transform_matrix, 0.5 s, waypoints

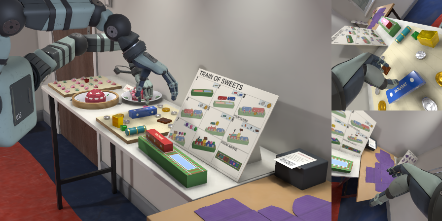R 550 -88 328, 0 0 -100, 100 0 0, 81, tips 13 -10 103, 18 89 104, 3 90 105, -11 90 102. L 396 561 92, 0 1 -100, -67 74 0, 29, tips 12 -11 104, 13 -68 105, 5 -37 62, -8 -34 55. Base. Camera 729 -1238 685, -12 94 -33, 99 13 1
right matrix: 0.000 1.000 -0.001 0.550 1.000 0.000 -0.002 -0.088 -0.002 -0.001 -1.000 0.328; gripper: 0.081; thumb: 0.013 -0.010 0.103; index: 0.018 0.089 0.104; middle: 0.003 0.090 0.105; ring: -0.011 0.090 0.102
left matrix: -0.740 -0.673 0.002 0.396 -0.673 0.740 0.006 0.561 -0.006 0.002 -1.000 0.092; gripper: 0.029; thumb: 0.012 -0.011 0.104; index: 0.013 -0.068 0.105; middle: 0.005 -0.037 0.062; ring: -0.008 -0.034 0.055
base: 0.000 0.000 0.000

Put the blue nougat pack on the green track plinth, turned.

right matrix: 0.000 1.000 -0.002 0.550 1.000 0.000 -0.002 -0.088 -0.002 -0.002 -1.000 0.328
left matrix: -0.795 -0.607 -0.002 0.387 -0.607 0.795 0.002 0.596 0.000 0.003 -1.000 0.072; thumb: 0.013 -0.011 0.104
